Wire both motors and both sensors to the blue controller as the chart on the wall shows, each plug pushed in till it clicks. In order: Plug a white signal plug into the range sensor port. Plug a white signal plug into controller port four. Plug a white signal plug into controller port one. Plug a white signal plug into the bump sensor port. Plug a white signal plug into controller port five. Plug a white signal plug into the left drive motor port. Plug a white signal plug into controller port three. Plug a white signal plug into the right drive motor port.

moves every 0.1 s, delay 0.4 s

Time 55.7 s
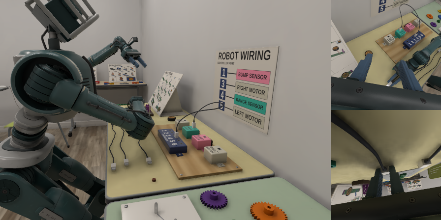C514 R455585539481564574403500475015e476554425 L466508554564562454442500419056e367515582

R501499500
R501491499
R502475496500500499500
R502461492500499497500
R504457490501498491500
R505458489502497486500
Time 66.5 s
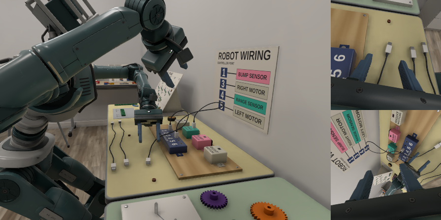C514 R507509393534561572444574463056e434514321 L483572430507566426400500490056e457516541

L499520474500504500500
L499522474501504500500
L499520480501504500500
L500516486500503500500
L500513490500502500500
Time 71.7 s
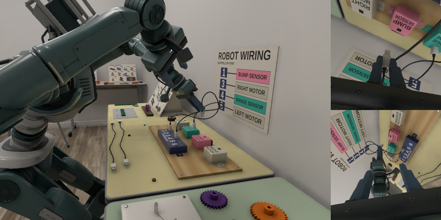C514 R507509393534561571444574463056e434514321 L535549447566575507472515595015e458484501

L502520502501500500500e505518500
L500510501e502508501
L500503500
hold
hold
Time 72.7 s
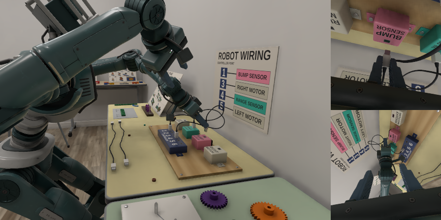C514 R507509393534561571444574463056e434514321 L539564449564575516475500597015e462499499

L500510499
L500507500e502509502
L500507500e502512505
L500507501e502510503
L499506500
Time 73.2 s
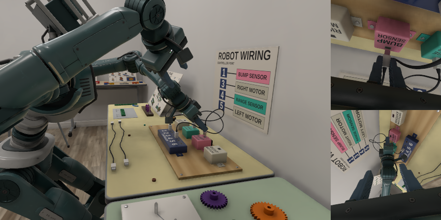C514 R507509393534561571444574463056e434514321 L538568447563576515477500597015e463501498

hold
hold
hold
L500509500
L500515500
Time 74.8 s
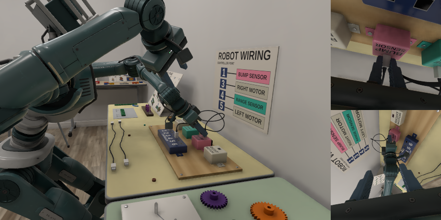C514 R507509393534561571444574463056e434514321 L538572447564576515477501597015e464506499

hold
L500498500500501500510
L500498500500501500509
hold
L499501500
L499500500
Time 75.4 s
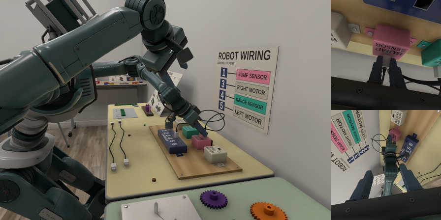C514 R507509393534561571444574463056e434514321 L538572447563576515477500597015e464506499

L496495499
L491488498
L483478496
L476469495499499499532
L472464494497498499500
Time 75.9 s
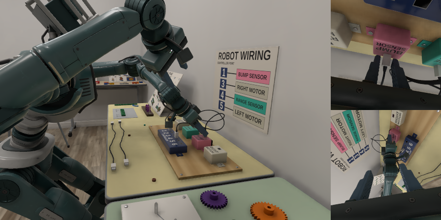C514 R507509393534561571444574463056e434514321 L537571447563576514477500597024e463505499

L471464494494497499500
L474471495489495498500
L478480496485494497500
L481485497483493497500
L482487497482493498500
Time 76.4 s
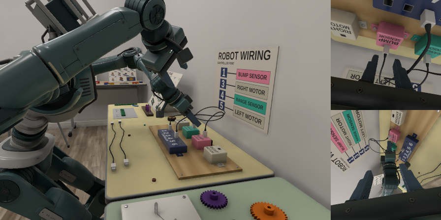C514 R507509393534561571444574463056e434514321 L526557445564576513476503597041e461492504

L481489497482493499500
L481491497482493500500
L480493497482493501500
L479494497482493501500
L478495497482494502500
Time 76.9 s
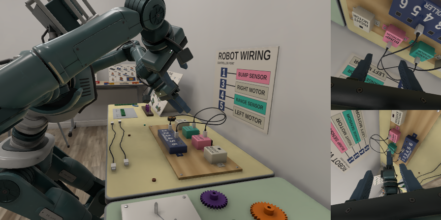C514 R507509393534561571444574463056e434514321 L515547443567575500465531588056e459488515

L478497497483494503500
L478498497483494504500
L477500496483494504500
L477502496483494505500
L477503496483493506500
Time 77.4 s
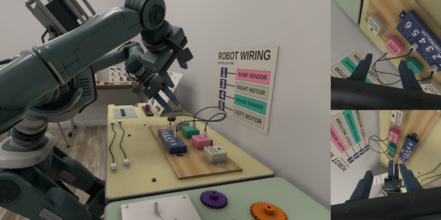C514 R507509393534561571444574463056e434514321 L504543442566573483454557569056e458490525

L477504497483493507500
L477505496484494508500
L477507496484495509500
L477508495484495509500
L478510495485494510500
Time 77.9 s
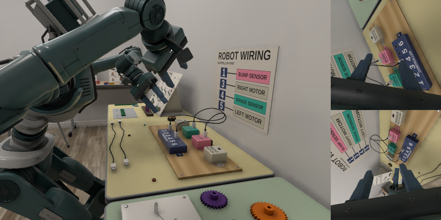C514 R507509393534561571444574463056e434514321 L493543440562572470442568545056e458495531

L479511495486494511500
L479512495486494511500
L480513494486495512500
L480514494487495513500
L482515494488494513500
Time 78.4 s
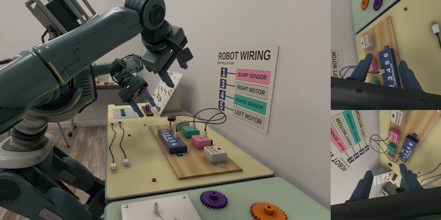C514 R507509393534561571444574463056e434514321 L479547438554571455426565515056e458508538

L483517493488494513500
L485518493488495514500
L486519493489495515500e494526504
L488519492490495515500
L491520492491495515500
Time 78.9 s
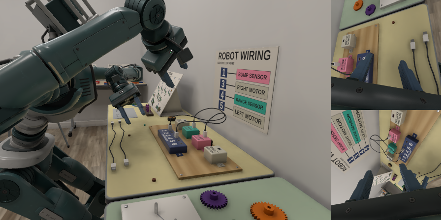C514 R507509393534561571444574463056e434514321 L469554435543570443412548493056e457522540

L494521492492495516500
L496520492493496515500
L498517493494497512500
L499512495496497509500
L500507497498498506500
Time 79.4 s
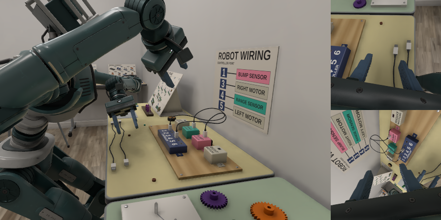C514 R507509393534561571444574463056e434514321 L463564431530569433405519477056e453537542

hold
L500501500
hold
hold
L501503496500500500474
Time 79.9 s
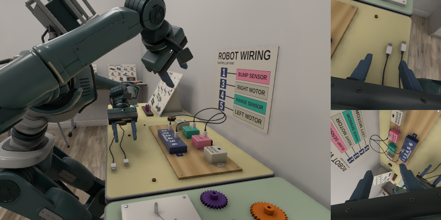C514 R507509393534561571444574463056e434514321 L462570428521568430404500471056e451542541

L501507490500501500500
L502515481500502500500
L503520476500503500500
L503522477500503500500e504509479
L502521482500503500500e503507484
L501517487
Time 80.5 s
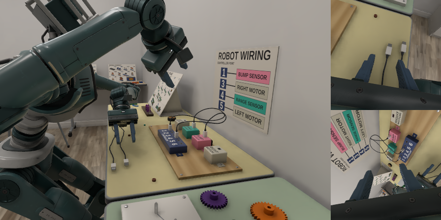C514 R507509393534561571444574463056e434514321 L462573425520568429404500472036e452545537

L501513491500501500500
L501510494500501499500
L501508496
L501506498500501500500
L501506498500500500470
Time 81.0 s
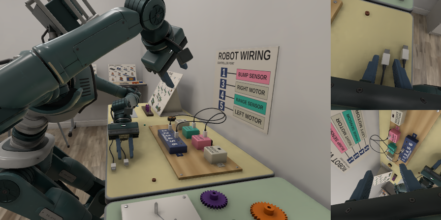C514 R507509393534561571444574463056e434514321 L463582415517568429403499477030e453549530

hold
L502506498501499500500
L505506499
hold
hold
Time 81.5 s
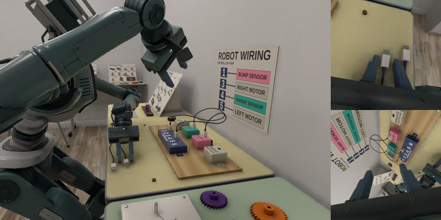C514 R507509394534561571445574463056e434514321 L463584414516567427402500479023e453550529

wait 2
L504499501
L504490503
L501474505
L498460508501500498500e509475506
L498451511502502494500e511466507
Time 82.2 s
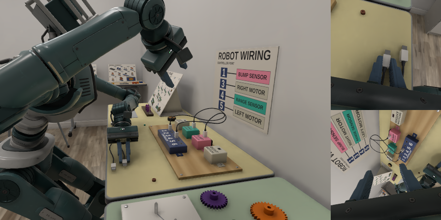C514 R507509394534561571445574463056e434514321 L463584413515567427402499479015e453550528

L498449512503503490500
L499453513505504486500
L499457513507504483500
L500461513508504483500
L501462514509505483500
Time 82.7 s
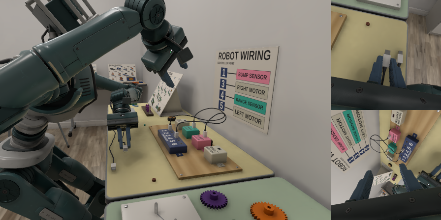C514 R507509393534561571445574463056e434514321 L463567418519568429402506480015e458537531

L503463515510505484500
L504466515510505485500e498456503
L506467515511505485500e496458504
L507470516512505485500
L509472517513505486500
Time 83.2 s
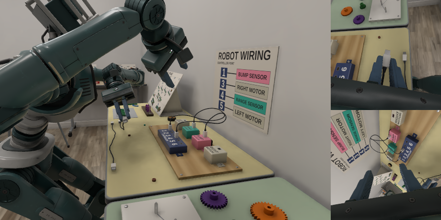C514 R507509393534561571444574463056e434514321 L463545425535569436408538491015e460516533

L511475517514505487500
L515478517514505487500
L517482516514505488500
L520485515515505489500
L522488514516504490500
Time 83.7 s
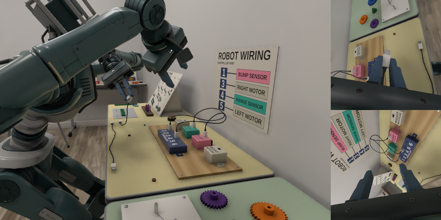C514 R507509393534561571444574463056e434514321 L467529434548570447421561510015e457497536

L523493513517505490500
L524498512517505491500
L526501510517505492500
L526504508518505493500
L526508506518505494500
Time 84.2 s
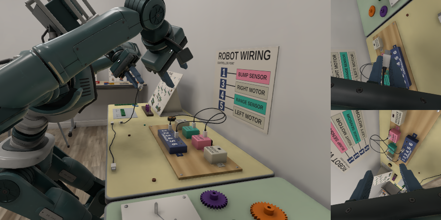C514 R507509393534561571444574463056e434514321 L477521441559571462438570535015e453488537

L526512505518506494500
L525515503518506495500
L524517502519506496500
L522520500519505498500
L521523499519505499500
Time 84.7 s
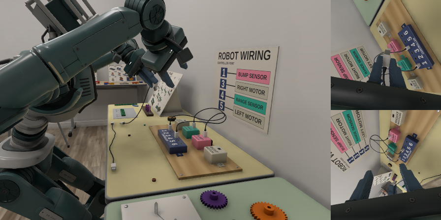C514 R507509393534561571444574463056e434514321 L489523446565572477450563559015e453485534

L518526498518506500500
L516529498518506500500
L514530497518506501500
L513532496519506502500
L511537496518506503500
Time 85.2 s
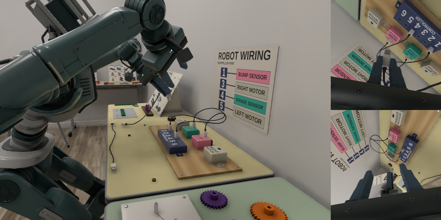C514 R507509393534561571444574463056e434514321 L502532446568573495462542582015e456484524

L508542496515506504500
L506544497510504503500
L504541497
L502530498501500500500
L500518500
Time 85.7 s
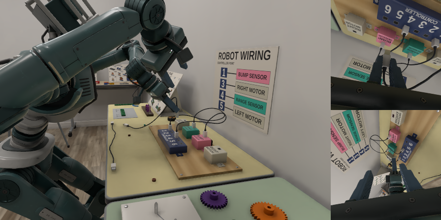C514 R507509393534561571444574463056e434514321 L509550444566574512471510595015e460489509

L500508500
hold
hold
L499500500
L499500501500501500500
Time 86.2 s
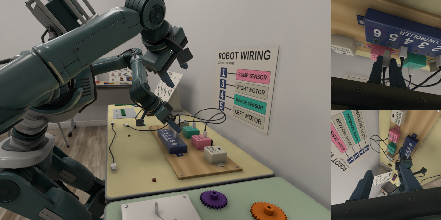C514 R507509393534561571444574463056e434514321 L511568443565574517475501597015e463498503

L500502502500502501500
L500503503500502502500
L499504502
L500504501
L500505500
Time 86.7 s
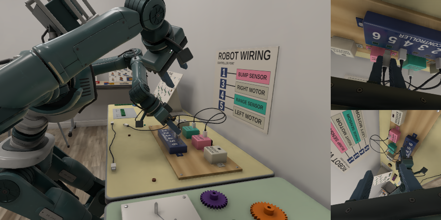C514 R507509393534561571444574463056e434514321 L511569443565575515476501597015e463498503

L500506500
L500507500
L500507500
L500506500
hold
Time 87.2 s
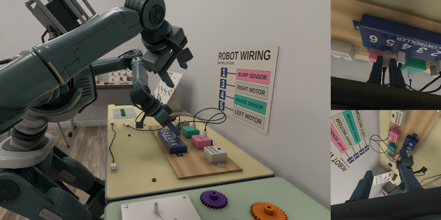C514 R507509393534561571444574463056e434514321 L511571444564575515477500597015e463499504

hold
hold
L499508500500500501500
L500513500
L500516500
L500516501
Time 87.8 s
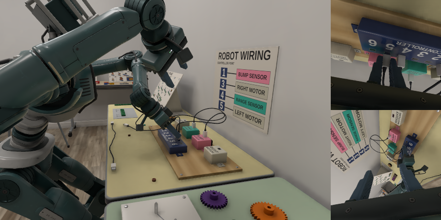C514 R507509393534561571444574463056e434514321 L511573444564575515477500597015e463500503

L500515501
L500514501
L500507501
L500500501
L500499501
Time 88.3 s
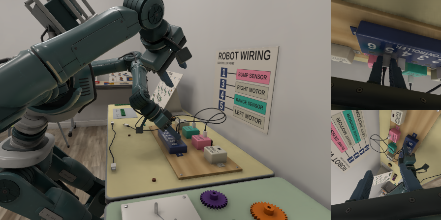C514 R507508393534561571445575463056e434514321 L511574444566574515477501597015e463502502

hold
hold
hold
L499499500500500500510
L499499500500500500509
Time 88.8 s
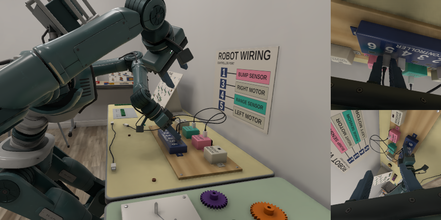C514 R507509393534561571444574463056e434514321 L511574444564576515477500597015e463501503

hold
hold
L500499500
L497495499
L492489498
L484479497
